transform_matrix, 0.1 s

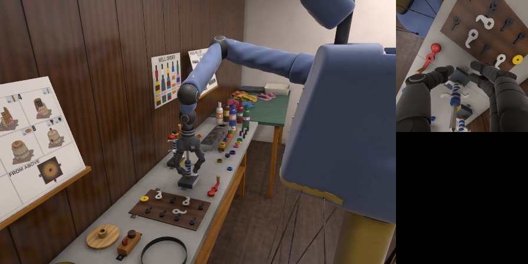R 586 98 139, 0 0 -100, 73 68 0, 34, tips 0 -29 177, 15 27 178, -15 27 178. Base. Camera 10 971 736, 48 -80 -36, -86 -51 -1
matrix: -0.682 0.731 0.003 0.586 0.731 0.682 -0.004 0.098 -0.005 0.000 -1.000 0.139; gripper: 0.034; thumb: 0.000 -0.029 0.177; index: 0.015 0.027 0.178; middle: -0.015 0.027 0.178
base: 0.000 0.000 0.000

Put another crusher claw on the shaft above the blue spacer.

matrix: -0.623 0.782 0.010 0.565 0.783 0.623 0.006 0.147 -0.002 0.011 -1.000 0.111; thumb: 0.000 -0.028 0.177; index: 0.015 0.028 0.178
